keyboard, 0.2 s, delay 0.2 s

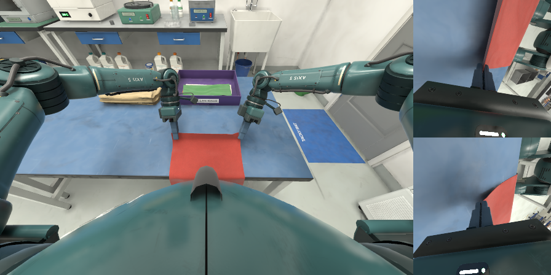R 136 423 344, -29 84 -45, 0 -47 -88, 2. L -120 423 343, 6 88 -48, -1 -48 -88, 2. Base. Head 0 52. Camera 466, 0 78 62, 100 0 0

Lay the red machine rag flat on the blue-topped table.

R> w1 x2 L> x2
